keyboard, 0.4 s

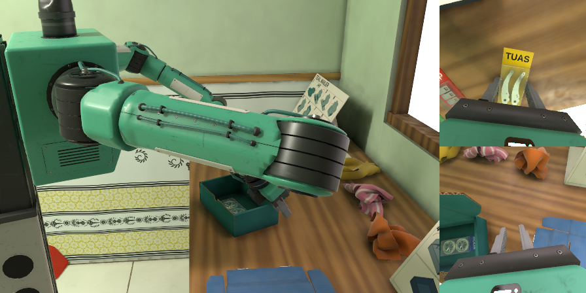R 154 545 899, 48 84 24, 46 -1 -89, 28. L -14 660 1523, 1 100 1, -44 1 -90, 56. Base. Camera 674, -1 38 93, 100 1 0

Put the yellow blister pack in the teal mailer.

L> a1 r11 s1 x8
